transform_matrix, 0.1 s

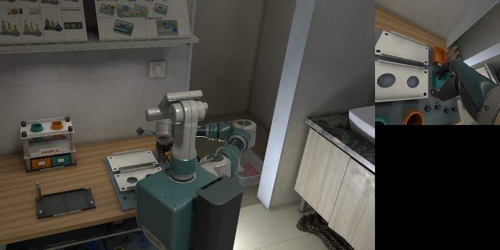R 515 -340 146, 0 1 -100, 68 -73 -1, 32, tips 15 23 125, 24 70 125, 6 70 126, -10 40 66, -22 39 59. Base. Camera -563 638 1092, 61 -64 -47, -70 -71 7
matrix: 0.734 0.679 0.001 0.515 0.679 -0.734 0.009 -0.340 0.007 -0.006 -1.000 0.146; gripper: 0.032; thumb: 0.015 0.023 0.125; index: 0.024 0.070 0.125; middle: 0.006 0.070 0.126; ring: -0.010 0.040 0.066; little: -0.022 0.039 0.059
base: 0.000 0.000 0.000

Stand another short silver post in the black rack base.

matrix: 0.806 0.591 -0.003 0.491 0.591 -0.806 0.002 -0.392 -0.001 -0.003 -1.000 0.146; little: -0.021 0.039 0.059
